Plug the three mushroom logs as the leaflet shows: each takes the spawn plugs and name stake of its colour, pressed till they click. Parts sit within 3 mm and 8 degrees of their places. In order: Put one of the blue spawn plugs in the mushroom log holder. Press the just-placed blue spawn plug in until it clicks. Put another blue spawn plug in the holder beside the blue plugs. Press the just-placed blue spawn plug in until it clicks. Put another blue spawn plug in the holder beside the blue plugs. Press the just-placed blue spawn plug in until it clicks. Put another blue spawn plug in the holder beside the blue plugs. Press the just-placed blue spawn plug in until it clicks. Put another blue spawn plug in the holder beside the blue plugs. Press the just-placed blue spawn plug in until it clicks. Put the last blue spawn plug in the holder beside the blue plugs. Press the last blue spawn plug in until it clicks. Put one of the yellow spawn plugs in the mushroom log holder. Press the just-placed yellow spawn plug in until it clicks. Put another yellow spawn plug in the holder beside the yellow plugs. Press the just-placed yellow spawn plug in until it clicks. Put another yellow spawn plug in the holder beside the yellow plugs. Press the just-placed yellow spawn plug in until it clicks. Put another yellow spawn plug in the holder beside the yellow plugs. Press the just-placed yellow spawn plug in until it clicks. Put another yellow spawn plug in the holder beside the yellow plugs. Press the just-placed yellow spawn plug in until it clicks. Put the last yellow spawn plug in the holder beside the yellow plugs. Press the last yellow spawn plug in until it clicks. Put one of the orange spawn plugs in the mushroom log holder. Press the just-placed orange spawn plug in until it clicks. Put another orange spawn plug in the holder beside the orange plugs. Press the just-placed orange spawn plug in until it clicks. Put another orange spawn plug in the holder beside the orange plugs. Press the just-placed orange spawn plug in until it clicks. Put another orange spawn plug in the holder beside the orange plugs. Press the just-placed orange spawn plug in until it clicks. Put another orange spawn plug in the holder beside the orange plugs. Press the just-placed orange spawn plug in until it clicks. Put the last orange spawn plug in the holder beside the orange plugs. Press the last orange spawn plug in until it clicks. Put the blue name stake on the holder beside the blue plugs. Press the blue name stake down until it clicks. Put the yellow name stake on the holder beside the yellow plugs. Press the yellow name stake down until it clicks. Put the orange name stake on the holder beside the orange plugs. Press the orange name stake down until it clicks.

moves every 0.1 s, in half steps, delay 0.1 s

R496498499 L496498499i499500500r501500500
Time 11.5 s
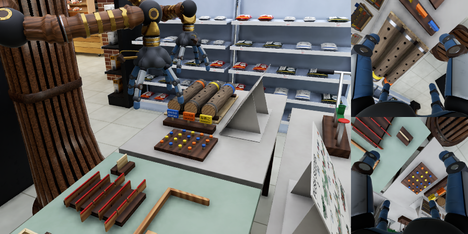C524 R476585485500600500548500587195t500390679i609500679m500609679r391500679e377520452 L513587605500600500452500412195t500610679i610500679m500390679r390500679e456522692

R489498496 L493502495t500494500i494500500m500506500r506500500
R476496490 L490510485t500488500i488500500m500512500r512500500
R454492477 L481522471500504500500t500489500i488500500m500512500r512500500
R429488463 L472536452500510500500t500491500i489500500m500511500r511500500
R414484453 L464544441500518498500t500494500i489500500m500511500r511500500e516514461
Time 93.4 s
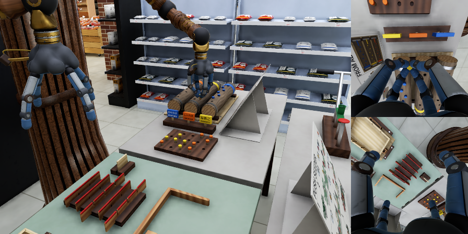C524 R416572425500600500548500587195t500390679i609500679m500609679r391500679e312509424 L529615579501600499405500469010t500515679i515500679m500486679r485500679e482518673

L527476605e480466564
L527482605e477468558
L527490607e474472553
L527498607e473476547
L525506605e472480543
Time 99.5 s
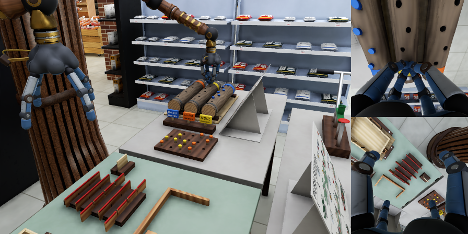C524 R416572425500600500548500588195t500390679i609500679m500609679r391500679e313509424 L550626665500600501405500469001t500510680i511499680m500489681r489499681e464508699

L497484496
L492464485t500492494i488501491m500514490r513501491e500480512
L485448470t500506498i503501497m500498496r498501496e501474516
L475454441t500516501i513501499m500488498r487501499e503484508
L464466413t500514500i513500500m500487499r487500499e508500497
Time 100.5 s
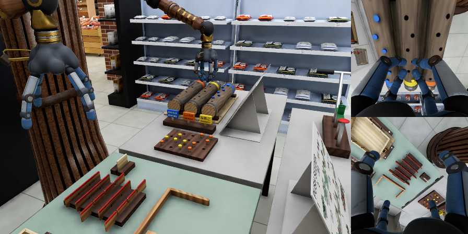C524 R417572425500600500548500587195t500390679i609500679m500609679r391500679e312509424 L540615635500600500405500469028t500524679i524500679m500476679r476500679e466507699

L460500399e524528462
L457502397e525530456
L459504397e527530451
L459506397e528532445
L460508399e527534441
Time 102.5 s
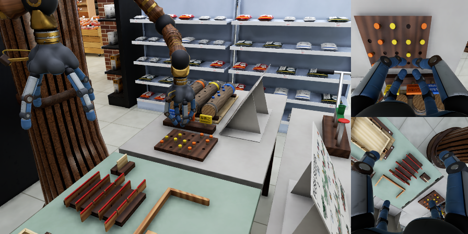C524 R416572425500600500548500588195t500390679i609500679m500609679r391500679e312509424 L500634527499600501405500469028t500524679i524500679m500476679r476500679e482538626

L500520498
hold
L501502504
hold
hold
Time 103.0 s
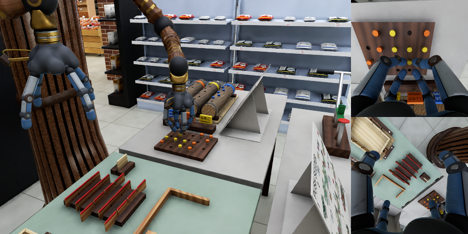C524 R416572425500600500548500588195t500390679i609500679m500609679r391500679e312509424 L500639524500600500405500469028t500524679i524500679m500476679r476500679e481539623

hold
hold
L499500506
L501500506
hold
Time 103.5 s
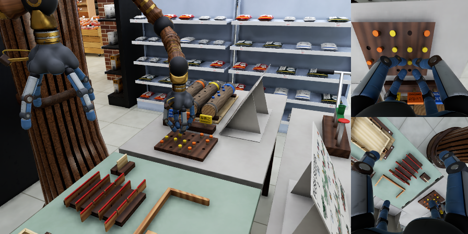C524 R416572425500600500548500587195t500390679i609500679m500609679r391500679e312509424 L500639524500600500405500469028t500524679i524500679m500476679r476500679e481539623

hold
hold
L501510504t500498499i498500499m500502499r502500499
L501522504t500495498i493500497m500507497r507500497
L499528504t500499499i498500499m500502499r502500499
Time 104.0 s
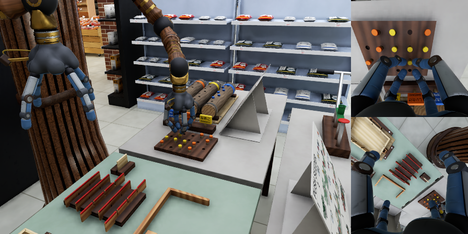C524 R416572425500600500548500587195t500390679i609500679m500609679r391500679e312509424 L500642524500600500405500469024t500522678i522500678m500478678r478500678e480540622

L500528502t500498499i495500498m500504498r505500498
L500520502t500498502i499500502m500501502r501500502
L498510502t500498502
L499504504t500498501i499500502m500501502r501500502
Lt500495500i496500500m500504500r504500500
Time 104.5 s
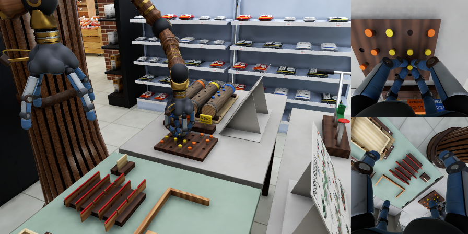C524 R416572425500600500548500587195t500390679i609500679m500609679r391500679e312509424 L500646524500600500405500469019t500519679i520500679m500481679r480500679e479541621

Lt500495500i495500500m500505500r505500500
Lt500495500i495500500m500505500r505500500
L498496502t500499500i495500500m500501500r503500500e509494494
L498486502t500497498i496500498m500504498r504500498
L500472502t500494497i492500495m500509495r508500495
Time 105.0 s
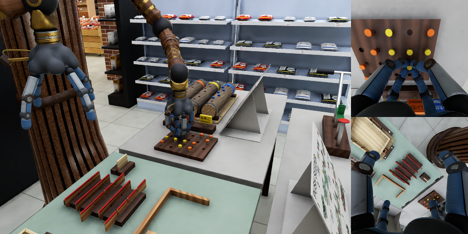C524 R416572425500600500548500587195t500390679i609500679m500609679r391500679e312509424 L500646524500600500405500469013t500516680i516500680m500483680r484500680e479541621

L503460506t500491495i488500492m500513492r513500492
L504452512
L512450537e514486536
L522452559m500511494e515482556
L531454580e511480571
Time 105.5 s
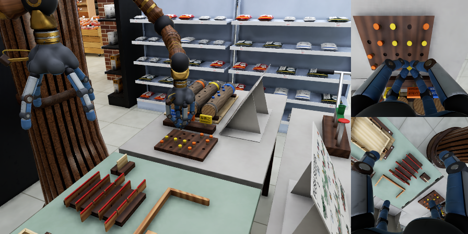C524 R416572425500600500548500588195t500390679i609500679m500609679r391500679e312509424 L502634529501600500405500469010t500514679i515500679m500485678r485500679e481538627

L535456592e508478578
L537460595e506474578
L537464595e502472575
L537468595e499470573
L538470597e497470573
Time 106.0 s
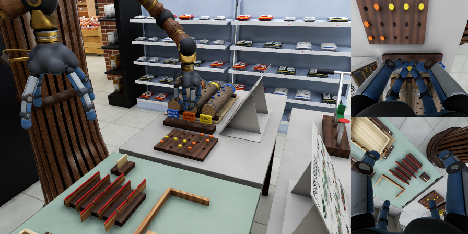C524 R416572425500600500548500587195t500390679i609500679m500609679r391500679e312509424 L512622556501600499405500469010t500514679i515500679m500485678r485500679e482530654

L538472597e495468572
L538476599e493468568
L538480599e490468564
L538482599e487468561
L538482599e487466559
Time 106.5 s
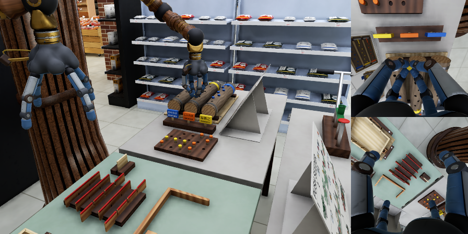C524 R416572425500600500548500587195t500390679i609500679m500609679r391500679e312509424 L521617580500600499405500469010t500514679i515500679m500485678r485500679e479524671

L538486599e484466555
L538490597e483468549
L538492599e483470547
L538492599e483472543
L538492599e482472539
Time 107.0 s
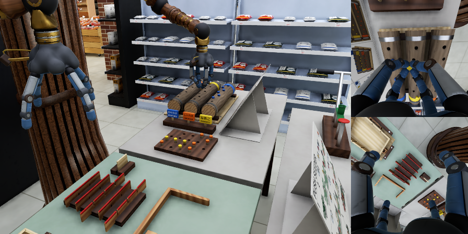C524 R416572425500600500548500587195t500390679i609500679m500609679r391500679e312509424 L532614607500600499405500469010t500514679i515500679m500485678r485500679e473515687

L538494599e483472535
L538498597e487476530
L538500599e488478526
L538502597e489480522
L535508594e492486515
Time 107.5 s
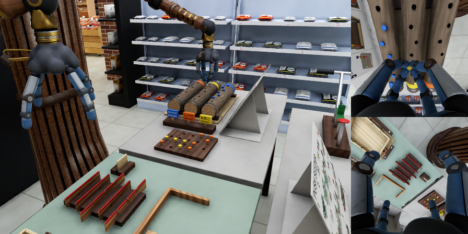C524 R416572425500600500548500587195t500390679i609500679m500609679r391500679e312509424 L542613634500600499405500469010t500514679i515500679m500485678r485500679e468508697

L531518584e495494509
L522528563
L513532543
L505528519
L501520506
